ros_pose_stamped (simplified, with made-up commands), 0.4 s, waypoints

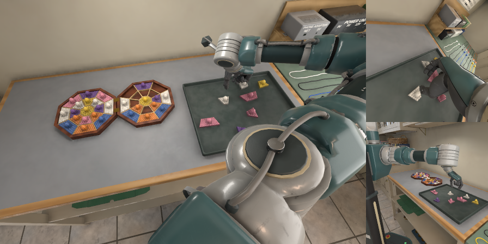R 294 -535 877, 1 1 -100, -11 -99 -1, 36, tips 15 21 124, 23 72 125, 7 73 126, -10 40 66, -21 40 59. Base. Head -46 57. Camera 99 -56 1343, 38 -39 -84, -72 -69 0
pose: {position: {x: 0.2941, y: -0.5353, z: 0.8767}, orientation: {x: -0.999, y: 0.054, z: -0.004, w: 0.003}}
gripper: {position: 0.0363}
thumb: {thumb_x: 0.0150, thumb_y: 0.0211, thumb_z: 0.1240}
index: {index_x: 0.0234, index_y: 0.0721, index_z: 0.1252}
middle: {middle_x: 0.0067, middle_y: 0.0727, middle_z: 0.1255}
ring: {ring_x: -0.0097, ring_y: 0.0399, ring_z: 0.0658}
little: {little_x: -0.0214, little_y: 0.0396, little_z: 0.0590}
base: {forward: 0.0000, left: 0.0000, turn_left: 0.000}
head: {pan: -0.804, tilt: 0.999}

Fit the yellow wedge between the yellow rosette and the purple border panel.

pose: {position: {x: 0.2225, y: -0.6839, z: 0.8604}, orientation: {x: -0.955, y: 0.297, z: -0.002, w: 0.003}}
gripper: {position: 0.0367}
thumb: {thumb_x: 0.0149, thumb_y: 0.0212, thumb_z: 0.1240}
middle: {middle_x: 0.0067, middle_y: 0.0728, middle_z: 0.1255}
ring: {ring_x: -0.0097, ring_y: 0.0398, ring_z: 0.0658}
little: {little_x: -0.0212, little_y: 0.0395, little_z: 0.0584}
base: {forward: 0.0000, left: -0.0001, turn_left: 0.000}
head: {pan: -0.803, tilt: 0.998}
